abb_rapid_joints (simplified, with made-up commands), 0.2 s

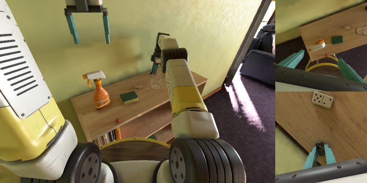R joints -1 71 -14 26 12 75 81, 852 -155 18, 13 13 -98, -99 -6 -14, 23. L joints -9 3 0 87 -9 91 9, 487 160 365, 0 0 -100, 0 -100 0, 110. Camera -48 -3 516, 79 -2 -61, -3 -100 0
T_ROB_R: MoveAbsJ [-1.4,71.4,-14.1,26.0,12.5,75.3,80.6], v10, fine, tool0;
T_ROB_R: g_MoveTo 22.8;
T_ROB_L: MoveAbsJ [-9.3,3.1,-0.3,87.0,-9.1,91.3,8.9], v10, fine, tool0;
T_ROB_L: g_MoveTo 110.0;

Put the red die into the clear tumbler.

T_ROB_R: MoveAbsJ [-1.7,70.4,-14.1,27.1,12.4,75.2,80.7], v40, fine, tool0;
T_ROB_R: g_MoveTo 0.0;
T_ROB_L: MoveAbsJ [-9.3,2.4,-0.2,88.8,-9.1,90.2,8.1], v40, fine, tool0;
T_ROB_L: g_MoveTo 70.0;
